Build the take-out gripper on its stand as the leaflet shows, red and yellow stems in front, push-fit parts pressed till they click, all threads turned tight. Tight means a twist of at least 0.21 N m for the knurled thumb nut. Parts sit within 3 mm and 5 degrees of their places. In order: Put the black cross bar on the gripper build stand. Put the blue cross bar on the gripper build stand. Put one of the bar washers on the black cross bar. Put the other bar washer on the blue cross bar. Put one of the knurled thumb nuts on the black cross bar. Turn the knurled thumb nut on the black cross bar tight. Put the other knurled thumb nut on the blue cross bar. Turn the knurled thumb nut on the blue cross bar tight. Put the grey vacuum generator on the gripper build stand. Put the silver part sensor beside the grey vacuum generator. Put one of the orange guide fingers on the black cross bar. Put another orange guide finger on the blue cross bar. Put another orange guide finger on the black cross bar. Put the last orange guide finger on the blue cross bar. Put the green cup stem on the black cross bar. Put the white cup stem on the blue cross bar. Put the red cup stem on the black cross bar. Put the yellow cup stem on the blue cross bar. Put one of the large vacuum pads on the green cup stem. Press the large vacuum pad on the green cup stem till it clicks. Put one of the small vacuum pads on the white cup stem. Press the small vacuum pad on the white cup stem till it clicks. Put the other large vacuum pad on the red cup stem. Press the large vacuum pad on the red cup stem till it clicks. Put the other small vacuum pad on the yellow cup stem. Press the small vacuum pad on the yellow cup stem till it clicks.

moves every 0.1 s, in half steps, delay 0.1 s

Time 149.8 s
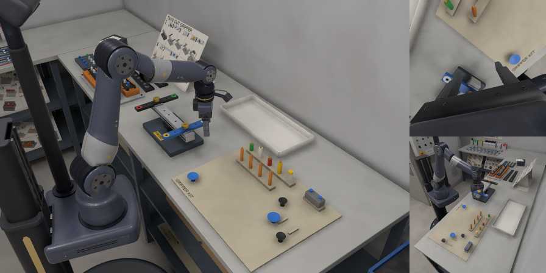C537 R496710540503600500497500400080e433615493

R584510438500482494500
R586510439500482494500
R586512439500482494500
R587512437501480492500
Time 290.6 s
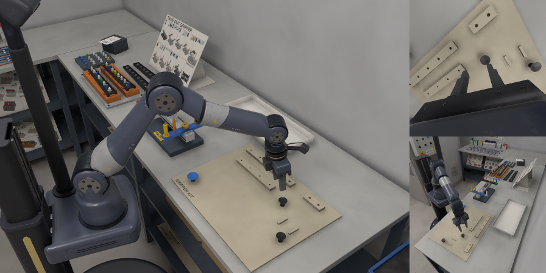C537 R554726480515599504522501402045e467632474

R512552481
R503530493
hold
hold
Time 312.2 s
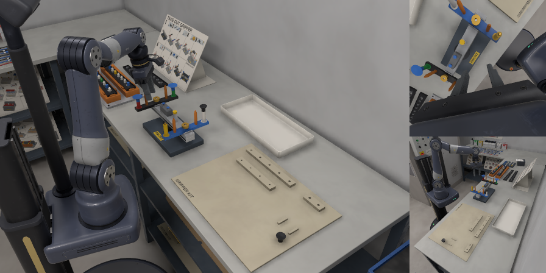C537 R440688567516599498488500401044e410610489

R569522417
R566520419
R568520419
R568522419
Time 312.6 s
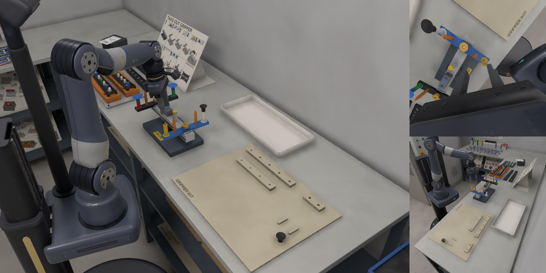C537 R457693548515599498488500401044e410608480

R568522419
R568522419
R571522418
R568522419
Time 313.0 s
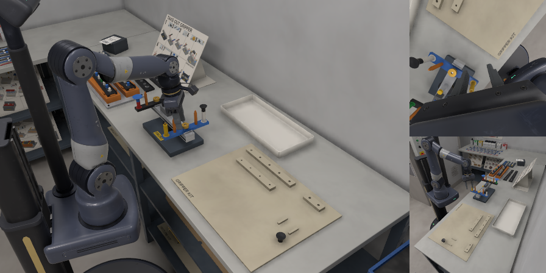C537 R472698530515599498488500401044e409608476

R568522419
R568522419
R568522419
R568522419
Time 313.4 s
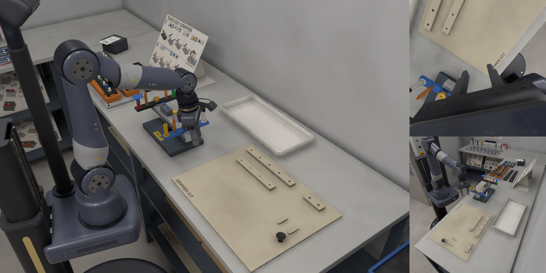C537 R486703512515599498488500401044e412608475

R570522420
R570522420
R571524418
R569524417499502497500
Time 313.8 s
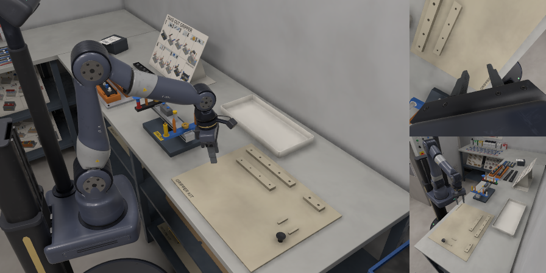C537 R501708495515599498488500401044e421609476

R569524417
R570522420
R569522422
R568524419
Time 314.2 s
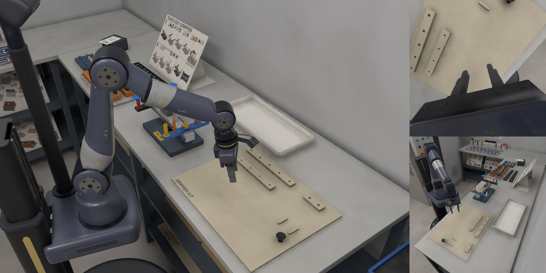C537 R514713480515599498487500401044e434612474

R565522420
R567522421
R567524421
R565530422
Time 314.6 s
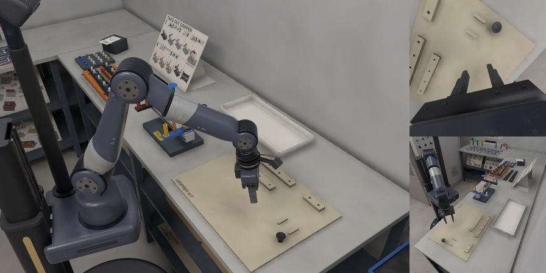C537 R531719460515599498487500401044e448618468

R565534422
R560542429
R553550437
R535552456
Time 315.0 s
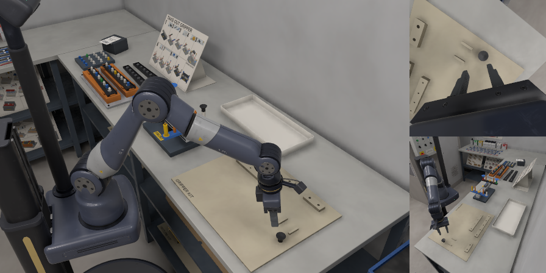C537 R543726446515599498487500401044e462628460

R518546477
R508528490
R503508499
hold
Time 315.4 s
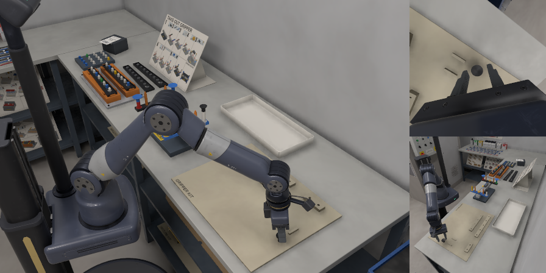C537 R549735439515599498487500401044e469635456

hold
hold
R497498501
R495498502
hold
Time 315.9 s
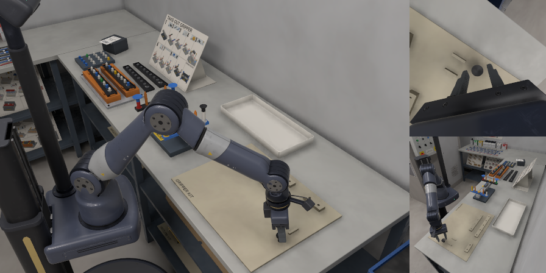C537 R549735439516599498487500401044e469635456

hold
hold
R499512502
R499524504
R497524503
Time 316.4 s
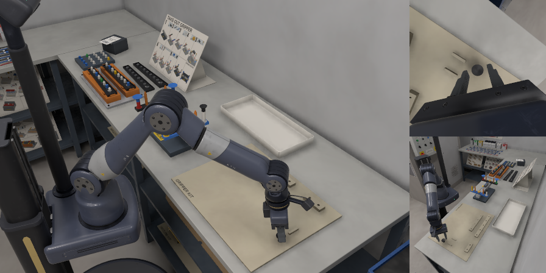C537 R549736439516599498487500401044e469636456

R497518501
R498510499
hold
hold
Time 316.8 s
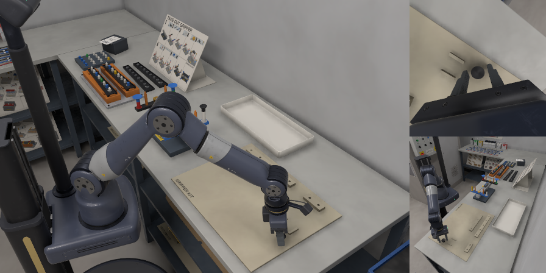C537 R549741440515599498487500401044e471637456

R497498501500500500460
R499498502500500500460
R500498500500500500460
hold
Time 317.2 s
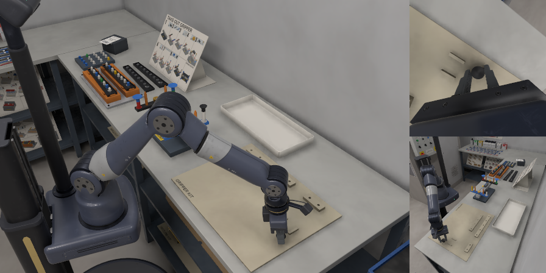C537 R549741440515599498487500401029e471637456

hold
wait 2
R497488501
R494476504
R479466520
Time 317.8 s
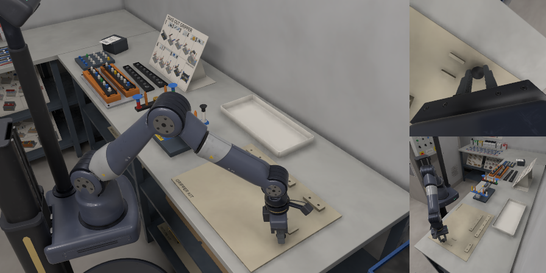C537 R549740440515599498487500401028e471637456

R463460539
R448456557
R439460568
R435464573
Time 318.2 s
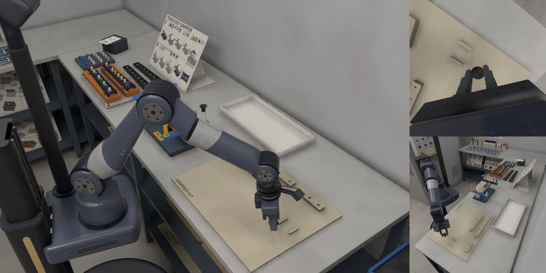C537 R542732448516599498487500401028e463629461

R432466574
R432468574
R432468574
R432468574
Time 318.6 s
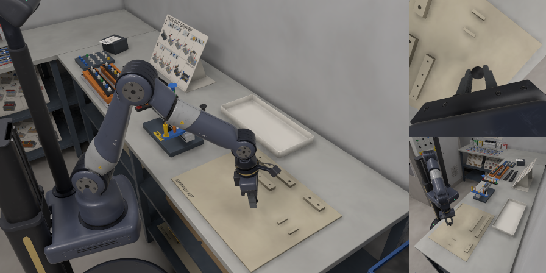C537 R527724464516599498487500401028e449619469

R435468573
R434468575
R432468574
R432470574
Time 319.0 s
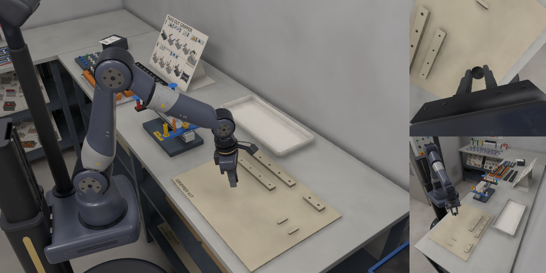C537 R513718480516599497487500401028e435612474

R433470573
R434468575
R432468574
R432470574
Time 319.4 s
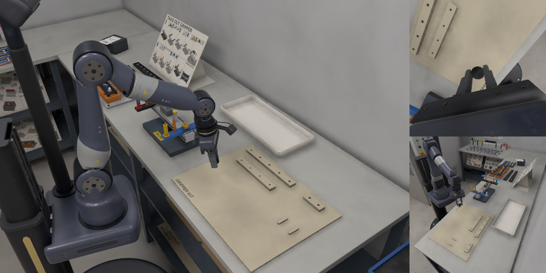C537 R498711497516599497487499401028e421609476

R434470575501498503500
R434470575
R434468575
R432468576
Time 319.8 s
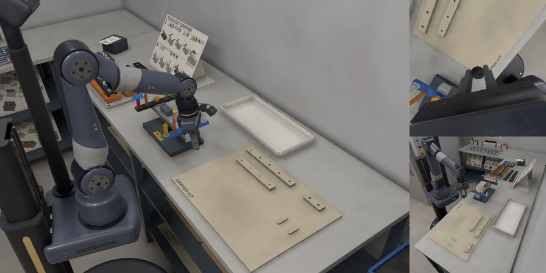C537 R483705513516599497488499401028e411608475

R432470574
R434472575
R434474575
R436482571
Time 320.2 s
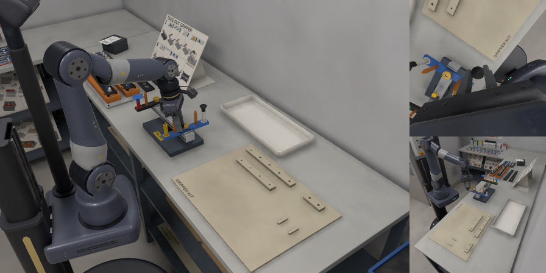C537 R468698529516599497488499401028e407608473

R441492567
R454508551
R472518532
R487514516
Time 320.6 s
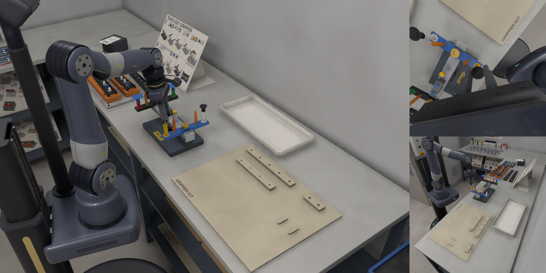C537 R456696543516599497488499401028e408608476

hold
hold
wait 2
R501500498
R503500497
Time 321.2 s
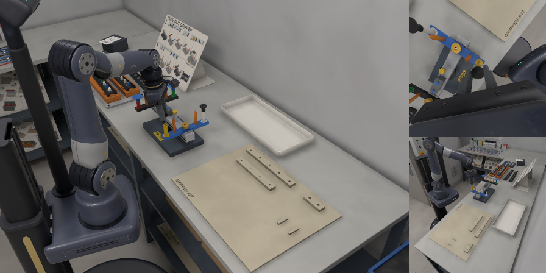C537 R454698545516599498488500401028e409608478

hold
hold
hold
R501506498
R501512498
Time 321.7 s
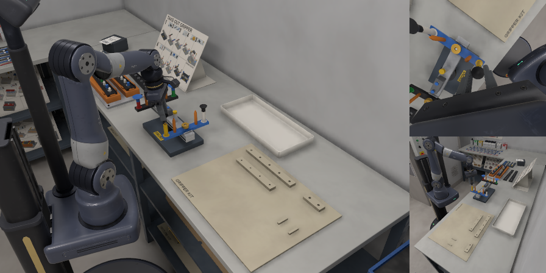C537 R454698545516599498488500401028e409608478

R501512498
R499508497
R499508497
R501508498
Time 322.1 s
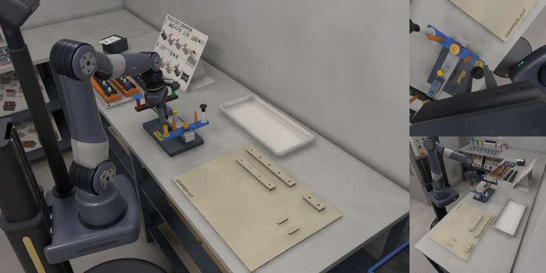C537 R454701545516599498488499401028e410608479

R501508498
R501506498
hold
hold
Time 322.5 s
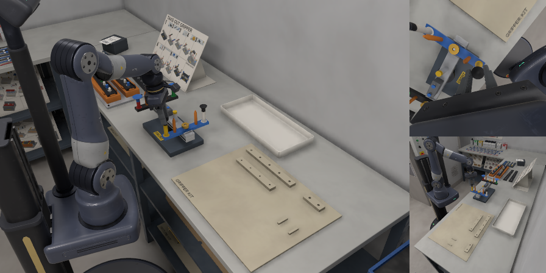C537 R454703545516599498488500401028e410608480

R501500498500500500513
hold
hold
hold
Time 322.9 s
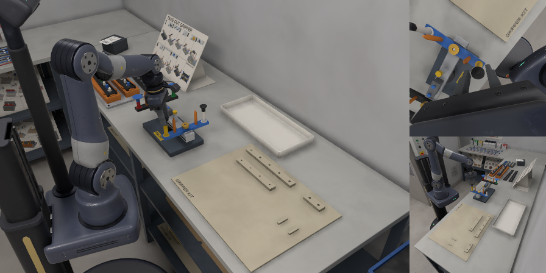C537 R454703545516599498488500401041e410608480

R499496497
R499484497
R500472494
R505478472
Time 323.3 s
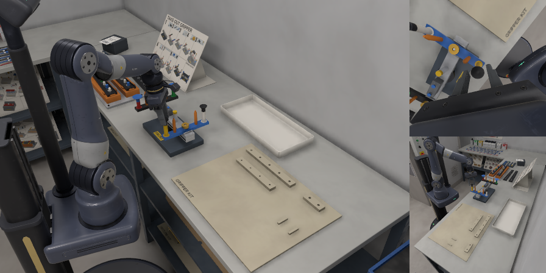C537 R454702545516599498488499401041e410608479

R507492454
R507506466
R503516486
R501524496
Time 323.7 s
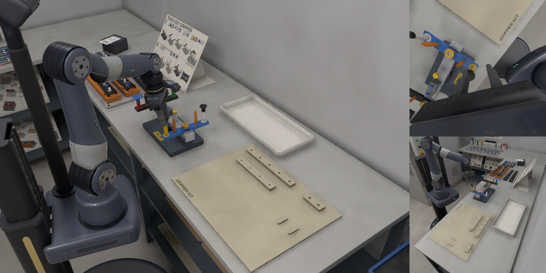C537 R455699539516599498488500401041e407608474

R501528498
R501528498
R501524498
R501502498496500500500
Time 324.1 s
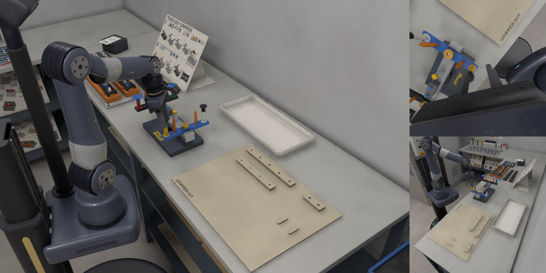C537 R455701538516599500488502401040e407607474

R501480498
R501474498
hold
hold
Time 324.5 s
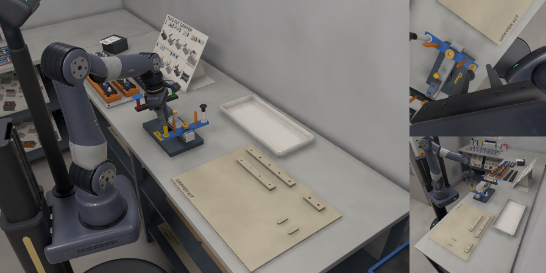C537 R455698538516599499488501401041e406608473

hold
R500476500
R497450497
R486438480
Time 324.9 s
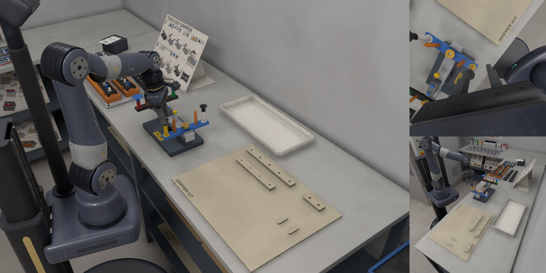C537 R455696538516599498488500401041e406608472

R475438465
R471438459
R472442461
R484466474
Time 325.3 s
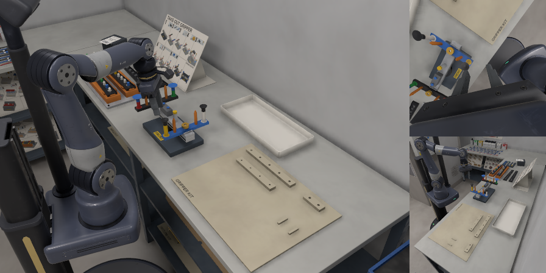C537 R451682532516599498488500401041e400608462

R495490490
hold
R502500501
hold
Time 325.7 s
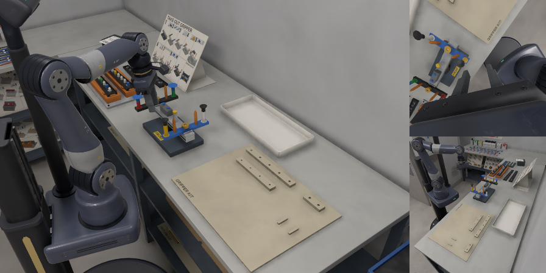C537 R449677529516599498488500401041e398609458

hold
hold
hold
hold
